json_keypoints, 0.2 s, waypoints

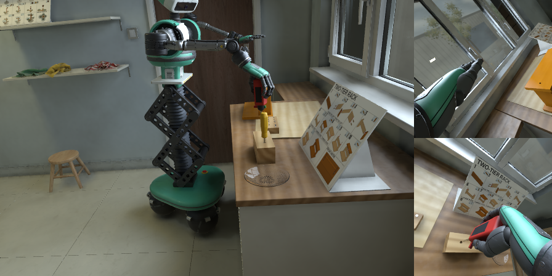R 505 -555 986, 0 0 -100, 97 -26 0, 35, tips 18 24 124, 18 74 125, 4 73 125, -13 72 121, -27 69 110. L 462 342 1079, 54 -33 -78, -61 48 -63, 29, tips 55 -104 74, 27 -144 97, 4 -153 102, -18 -145 97, -40 -123 85. Base. Camera 519 -1814 1291, -19 92 -36, 98 17 -9
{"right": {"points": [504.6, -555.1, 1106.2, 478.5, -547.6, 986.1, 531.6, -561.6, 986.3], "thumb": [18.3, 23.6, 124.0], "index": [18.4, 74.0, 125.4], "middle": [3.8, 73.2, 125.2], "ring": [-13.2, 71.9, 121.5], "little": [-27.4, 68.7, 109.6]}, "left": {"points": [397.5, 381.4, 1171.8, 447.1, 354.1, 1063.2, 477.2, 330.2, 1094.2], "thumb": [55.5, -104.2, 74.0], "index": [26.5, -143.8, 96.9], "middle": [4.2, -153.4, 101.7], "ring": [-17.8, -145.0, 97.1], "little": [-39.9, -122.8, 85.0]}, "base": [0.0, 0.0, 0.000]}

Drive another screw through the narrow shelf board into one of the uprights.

{"right": {"points": [504.8, -555.3, 1118.4, 484.8, -549.7, 998.4, 524.7, -559.9, 998.4], "thumb": [18.3, 69.7, 101.0], "index": [19.7, 42.3, 114.6], "middle": [4.9, 55.9, 119.3], "ring": [-12.1, 65.9, 119.9], "little": [-27.3, 68.5, 109.6]}, "left": {"points": [397.4, 381.4, 1172.0, 447.1, 354.0, 1063.4, 477.1, 330.2, 1094.3], "thumb": [55.5, -104.6, 74.1], "index": [26.5, -143.9, 97.0], "middle": [4.2, -153.1, 102.1], "ring": [-17.6, -144.6, 97.7], "little": [-39.8, -121.9, 85.6]}, "base": [0.3, 0.0, 0.000]}
